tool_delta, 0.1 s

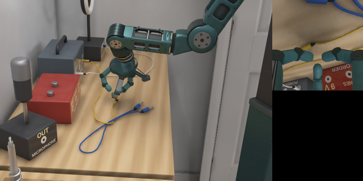R -65 613 1217, -32 95 6, -78 -22 -58, 20, tips 0 -18 136, 16 9 136, -16 9 136. Base. Camera 649, 1 44 90, 100 -3 0

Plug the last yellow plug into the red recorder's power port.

R510490513516517500501t500499500i500501500m500500500 B500500500
